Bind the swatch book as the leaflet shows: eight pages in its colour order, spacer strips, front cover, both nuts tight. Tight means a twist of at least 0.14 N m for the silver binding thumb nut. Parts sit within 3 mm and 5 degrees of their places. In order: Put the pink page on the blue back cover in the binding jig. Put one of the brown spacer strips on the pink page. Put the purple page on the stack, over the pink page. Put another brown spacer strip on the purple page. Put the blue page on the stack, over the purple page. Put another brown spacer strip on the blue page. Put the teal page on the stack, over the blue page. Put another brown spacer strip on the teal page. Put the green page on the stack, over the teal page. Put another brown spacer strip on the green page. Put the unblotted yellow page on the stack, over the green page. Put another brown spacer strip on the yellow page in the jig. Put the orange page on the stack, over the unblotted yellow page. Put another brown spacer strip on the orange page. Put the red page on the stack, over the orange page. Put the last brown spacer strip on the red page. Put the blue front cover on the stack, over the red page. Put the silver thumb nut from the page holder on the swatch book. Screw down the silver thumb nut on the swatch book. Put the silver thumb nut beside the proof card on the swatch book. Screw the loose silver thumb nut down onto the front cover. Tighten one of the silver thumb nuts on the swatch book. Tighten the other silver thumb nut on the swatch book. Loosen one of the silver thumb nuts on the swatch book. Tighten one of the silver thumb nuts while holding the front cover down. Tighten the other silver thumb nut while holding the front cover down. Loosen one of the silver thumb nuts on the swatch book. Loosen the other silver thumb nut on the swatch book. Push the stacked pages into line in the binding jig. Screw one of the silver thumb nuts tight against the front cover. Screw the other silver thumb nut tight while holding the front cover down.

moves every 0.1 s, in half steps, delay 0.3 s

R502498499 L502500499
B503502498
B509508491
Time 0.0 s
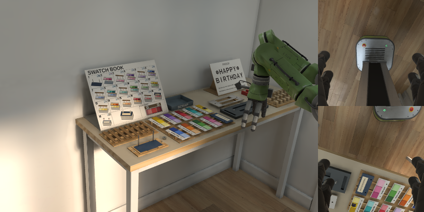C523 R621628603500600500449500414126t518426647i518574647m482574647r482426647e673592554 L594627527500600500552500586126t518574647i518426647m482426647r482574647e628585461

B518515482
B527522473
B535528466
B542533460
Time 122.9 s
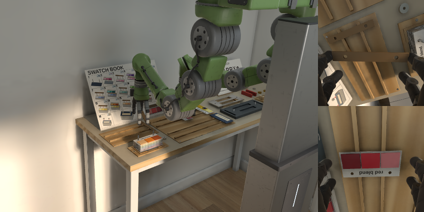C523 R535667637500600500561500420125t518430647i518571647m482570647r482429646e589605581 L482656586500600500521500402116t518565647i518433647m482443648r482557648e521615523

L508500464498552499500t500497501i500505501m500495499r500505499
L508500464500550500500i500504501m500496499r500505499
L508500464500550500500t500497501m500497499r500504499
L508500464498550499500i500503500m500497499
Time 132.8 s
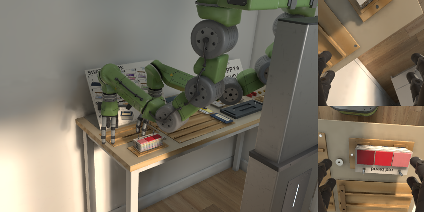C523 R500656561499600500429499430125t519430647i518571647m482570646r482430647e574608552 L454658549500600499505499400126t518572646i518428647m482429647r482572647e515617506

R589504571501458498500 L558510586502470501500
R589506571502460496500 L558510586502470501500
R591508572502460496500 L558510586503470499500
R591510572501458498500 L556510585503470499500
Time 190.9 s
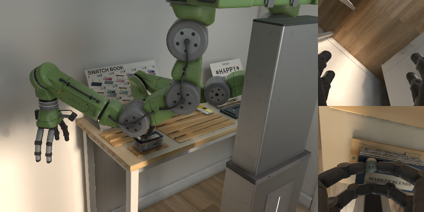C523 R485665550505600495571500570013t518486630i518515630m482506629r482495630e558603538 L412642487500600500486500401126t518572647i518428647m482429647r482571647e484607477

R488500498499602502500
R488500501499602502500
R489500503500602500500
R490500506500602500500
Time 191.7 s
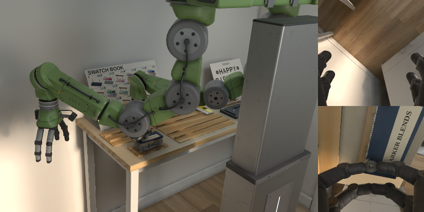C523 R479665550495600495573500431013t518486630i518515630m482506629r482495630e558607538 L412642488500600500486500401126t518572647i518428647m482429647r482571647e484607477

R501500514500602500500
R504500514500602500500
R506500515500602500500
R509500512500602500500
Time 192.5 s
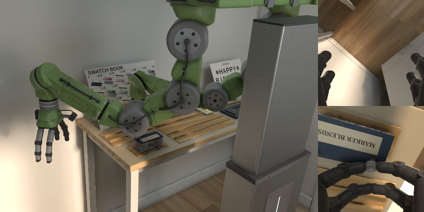C523 R479665556495600504434500425013t518486630i518515630m482506629r482495630e557609538 L412642488500600500486500401126t518572647i518428647m482429647r482571647e484607477

R518500501500602500500
R516500500500594500500
R514500499500580500500
R511500497500562500500t500504498i500493497m500494497r500506497
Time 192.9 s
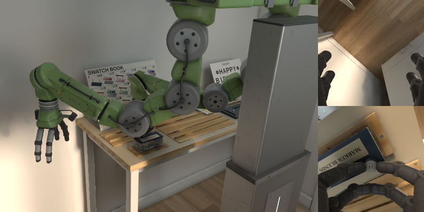C523 R482665558499600507400500492013t518486630i518515630m482506629r482495630e558610538 L412642487500600500486500401126t518572647i518428647m482429647r482571647e484607477

R509500496500546500500t500499500i500499500m500499500r500501500
R506500497500530500500i500501500m500501500r500499500
Rt500498500i500502500m500502500r500499500
Rt500498500i500502500m500502499r500498499
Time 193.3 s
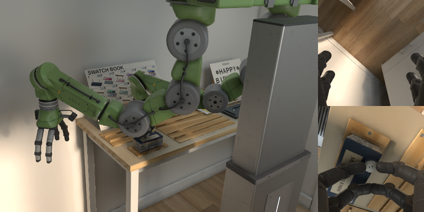C523 R484665557503600506411500546013t518486630i518515630m482506629r482495630e558611538 L412642487500600500486500401126t518572647i518428647m482429647r482571647e484607477

Rt500497500i500503500m500502500r500497500
Rt500496500i500505500m500508500r500491500
Rt500499500i500503500m500508501r500491500
R502496501500498500500t500501500i500501500m500507501r500493500
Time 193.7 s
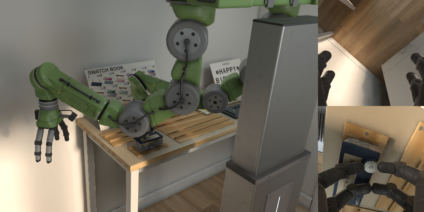C523 R484666557504600506416500554018t518483630i518517630m482508630r482493630e558611538 L412642487500600500486500401126t518572647i518428647m482429647r482571647e484607477

R502488501500486500500i500497500
R499482502502470501500
R496488503502452501500
R494496503500438500500
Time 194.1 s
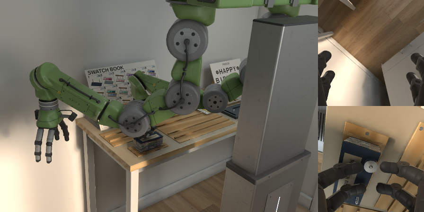C523 R484665557504600506415500552023t518482630i518520630m482516630r482484630e557611538 L412642487500600500486500401126t518572647i518428647m482429647r482571647e484607477

R490498501500420500500
R487496500500406500500
R488498498500400500500
R488498493499398502500
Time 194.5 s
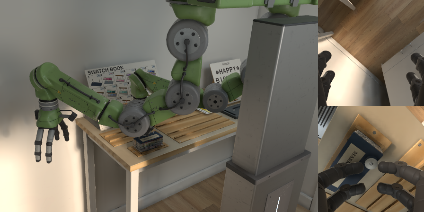C523 R483663558501600507401500515019t518483630i518518630m482517631r482483630e558611538 L412642487500600500486500401126t518572647i518428647m482429647r482571647e484607477

R490500490500398500500
R492500489500400500500
R493498487500400500500
R496498486500398500500
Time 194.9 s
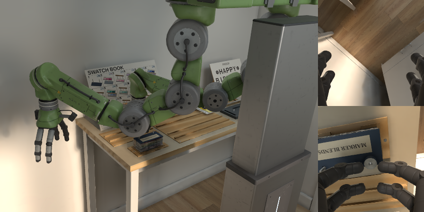C523 R479663557496600506418500443019t518483630i518518630m482517631r482483630e557610538 L412642487500600500486500401126t518572647i518428647m482429647r482571647e484607477

R499498486499398502500
R501498485499398502500
R506498485502398501500
R509498484502398501500
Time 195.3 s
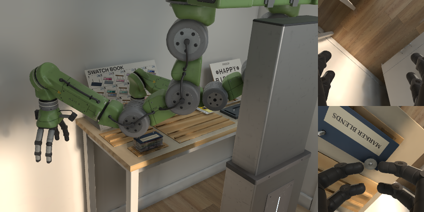C523 R477663554493600501481500402019t518483630i518518630m482517631r482483630e557609538 L412642487500600500486500401126t518572647i518428647m482429647r482571647e484607477

R510498485500400500500
R514500487500400500500
R515500490500398500500
R515498492500398500500
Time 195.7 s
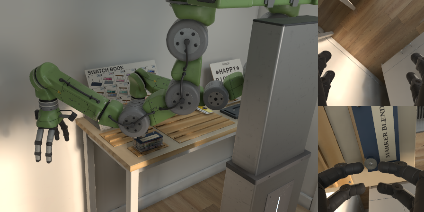C523 R478663550494600496554500416019t518483630i518518630m482517631r482483630e558608538 L412642487500600500486500401126t518572647i518428647m482429647r482571647e484607477

R516498495500398500500
R519500499500398500500
R518498501500398500500
R518498505500398500500
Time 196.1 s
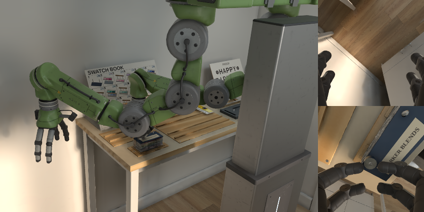C523 R481663548498600493597500477019t518483630i518518630m482517631r482483630e558606538 L412642487500600500486500401126t518572647i518428647m482429647r482571647e484607477

R517498507500398500500
R515500510500398500500
R512504511500398500500
R509510512500402500500
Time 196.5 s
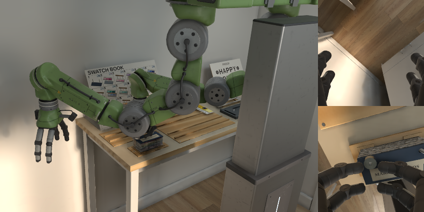C523 R485663549504600494586500551019t518483630i518518630m482517631r482483630e558604538 L412642487500600500486500401126t518572647i518428647m482429647r482571647e484607477

R508508511500414500500
R506506510502428501500t500503500i500498500m500497500r500502500
R504502509501444503500t500505500i500495500m500495500r500505500
R502500505499462502500t500505500m500495500
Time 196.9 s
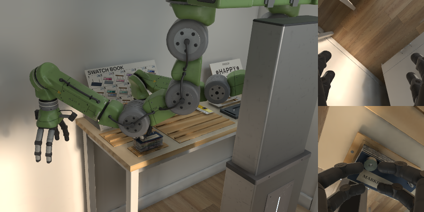C523 R486665552507600498528500596019t518483630i518518630m482517631r482483630e558601538 L412642487500600500486500401126t518572647i518428647m482429647r482571647e484607477

R503500504500480500500t500499500i500501500m500495500r500505500
Rm500495500r500505500
R503500499m500495500r500505500
Rm500495500r500505500
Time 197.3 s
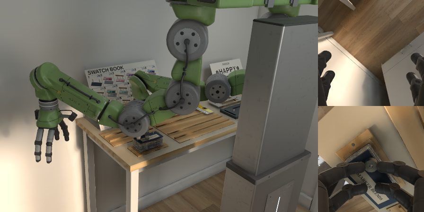C523 R487665553506600500492500600015t518485631i518516631m482512631r482487630e559600538 L412642487500600500486500401126t518572647i518428647m482429647r482571647e484607477

Rm500495500r500505500
Rt500503499i500497499m500498499r500502499
R503498499500506500500t500507498i500492497m500494496r500506496
R502498496500520500500t500510496i500487494m500489492r500510493
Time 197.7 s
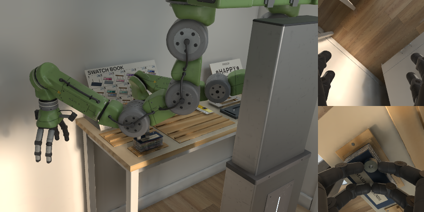C523 R487666553507600501490500600018t518483631i518517631m482507631r482493631e558600538 L412642488500600500486500401126t518572647i518428647m482429647r482571647e484607477

R501498494500538500500i500487494m500488492r500511493
R502500492500556500500t500509495i500487493r500511493
R499500488500574500500
R498500487500590500500r500511494
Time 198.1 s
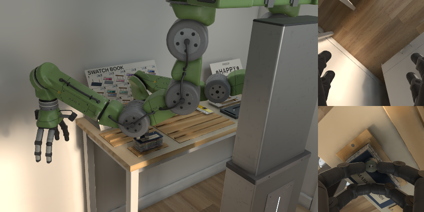C523 R487665553507600500501500600014t518486630i518516630m482505630r482494629e558600538 L412642487500600500486500401126t518572647i518428647m482429647r482571647e484607477

R495500488500600500500
R492500489500604500500
R491500491500606500500
R489500494499606502500
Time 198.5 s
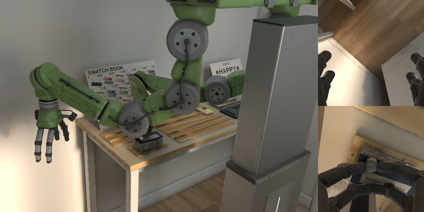C523 R486665550506600496557500582013t518486631i518516630m482505630r482494629e558602538 L412642487500600500486500401126t518572647i518428647m482429647r482571647e484607477

R488500496499606502500
R487500500500606500500
R487500502500604500500
R488500505500604500500
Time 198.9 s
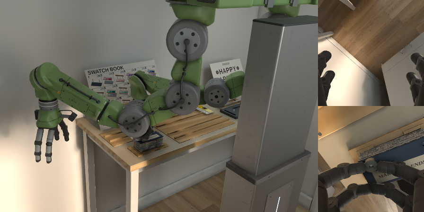C523 R483666548501600493598500517013t518486631i518516630m482505630r482494629e558605538 L412642487500600500486500401126t518572647i518428647m482429647r482571647e484607477

R489500508499606502500
R493500510499606502500
R494500511500606500500
R497500514500606500500
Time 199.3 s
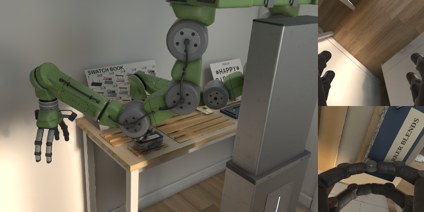C523 R479666549496600495581500442013t518486630i518516630m482505630r482494629e558607538 L412642488500600500486500401126t518572647i518428647m482429647r482571647e484607477

R500500513499604502500
R503500515499604502500
R506500514500598500500
R508500511500586500500
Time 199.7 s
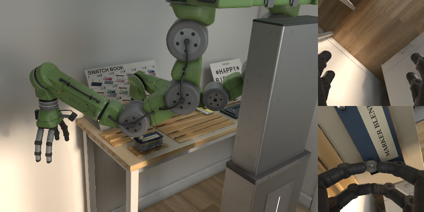C523 R477666552493600499515500401013t518486631i518516630m482505630r482494629e557609538 L412642488500600500486500401126t518572647i518428647m482429647r482571647e484607477

R507500508500568500500t500505498i500492497m500493497r500506497
R506500506500550500500t500501500i500499500m500499500r500501500
R505500503500532500500t500499500i500501500m500501500r500499500
R503500499500514500500t500498500i500502500m500501500r500499500
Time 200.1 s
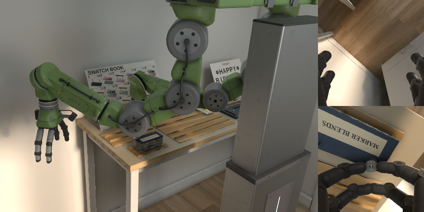C523 R478666556494600504449500414013t518486630i518516630m482505630r482494629e558610538 L412642487500600500486500401126t518572647i518428647m482429647r482571647e484607477

Rt500498499i500502499m500502499r500498499
R503498499t500498499i500503500m500502499r500498499
Rt500496500i500504500m500508500r500492500
Ri500502500m500509500r500492500
